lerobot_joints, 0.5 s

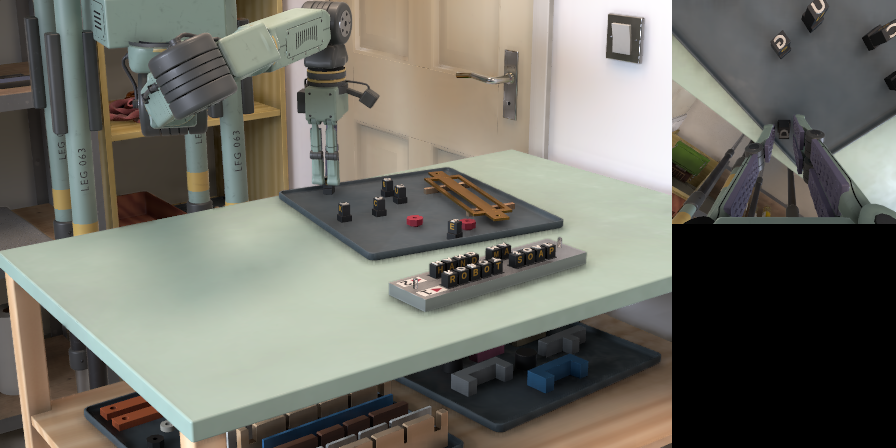R joints 15 104 -66 145 -62 91 81, 346 226 43, 0 0 -100, 79 -61 0, 23. Torso joints 529. Base. Camera 2009 -460 534, -88 37 -31, 39 92 -2
{"j1.pos": 15.0, "j2.pos": 104.3, "j3.pos": -66.3, "j4.pos": 144.6, "j5.pos": -62.4, "j6.pos": 91.4, "j7.pos": 80.8, "grip.pos": 19, "t1.pos": 529.3, "forward.pos": 0.0, "left.pos": 0.0, "turn_left.pos": 0.0}

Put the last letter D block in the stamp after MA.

{"j1.pos": 15.0, "j2.pos": 104.1, "j3.pos": -66.9, "j4.pos": 144.8, "j5.pos": -63.0, "j6.pos": 91.1, "j7.pos": 80.8, "grip.pos": 8, "t1.pos": 529.3, "forward.pos": 0.0, "left.pos": 0.1, "turn_left.pos": 0.0}
